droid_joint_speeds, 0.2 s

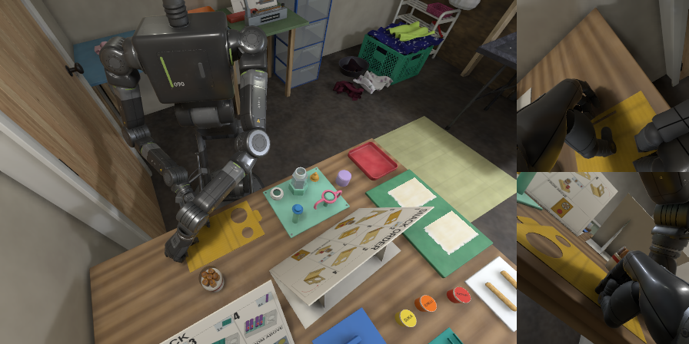R joints 6 17 -41 97 -16 -21 30, 449 4 10, 53 26 -81, 67 46 58, 0, tips 21 44 80, 17 48 125, 6 43 75, -10 40 67, -22 38 60. L joints 52 -1 -57 49 54 -59 -27, 534 -66 6, -5 12 -99, -44 89 13, 22, tips 17 -22 107, 17 -72 108, 6 -44 74, -10 -40 66, -21 -39 60. Torso joints 360. Base. Camera 811 209 830, -58 0 -81, 6 100 -4

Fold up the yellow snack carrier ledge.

[0.01, 0.00, 0.01, -0.06, 0.00, 0.06, 0.01, 1.00, 0.000, 0.000, 0.000, 0.000, 0.000, 0.000, 0.000, 0.000, 0.000, 0.000, 0.000, 0.000, 0.000, 0.000, 0.000, -0.03, -0.02, 0.01, -0.11, 0.02, 0.07, -0.10, 0.77, 0.000, 0.000, 0.000, 0.000, 0.000, 0.000, 0.000, 0.000, 0.000, 0.000, 0.000, 0.000, 0.000, 0.000, 0.000, 0.000, 0.000, 0.000, 0.00]
